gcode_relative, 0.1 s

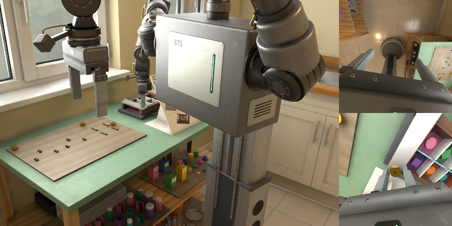R -162 -694 85, 0 0 -100, -57 -82 0, 36. L 457 34 452, 0 0 -100, 0 -100 0, 110. Base. Camera 716 634 693, -58 -72 -38, -79 62 2

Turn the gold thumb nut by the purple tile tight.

T1 G91 G1 X0.0 Y0.0 Z0.0 A0.0 B0.0 C11.5 S35.5
